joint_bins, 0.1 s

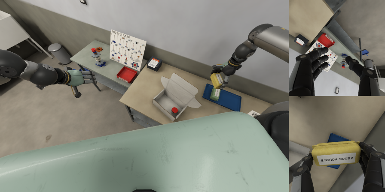R joints 92 78 -103 80 -82 -3 106, 442 -617 216, -4 -9 -100, 97 -24 -1, 119, tips 0 -71 146, 23 65 147, 0 65 148, -23 65 147. L joints 98 70 -99 131 -61 -19 60, 518 249 313, 50 -19 -84, -1 97 -22, 44, tips 0 32 145, 23 -31 147, 0 -30 146, -23 -30 146. Torso joints 914. Base. Head -11 62. Camera 117 -14 772, 46 -9 -88, -18 -98 0

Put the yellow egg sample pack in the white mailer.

153 125 106 141 127 132 131 211 128 128 128 128 128 128 128 128 128 128 128 128 128 128 128 128 128 128 128 91 128 128 128 128 128 128 128 128 128 128 128 128 127 128 128 128 128 128
